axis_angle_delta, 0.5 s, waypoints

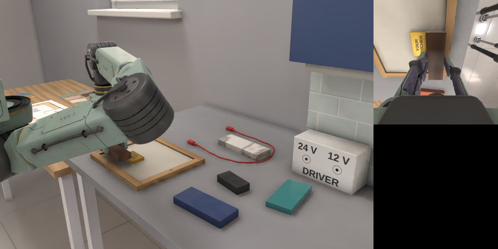R 499 40 58, 0 0 -100, -100 1 0, 38. Base. Camera 81 -798 442, 59 73 -34, 76 -64 -4

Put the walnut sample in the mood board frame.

position: 0.1 0.0 -0.7; gripper: 2.8
base: 0.0 0.0 0.0
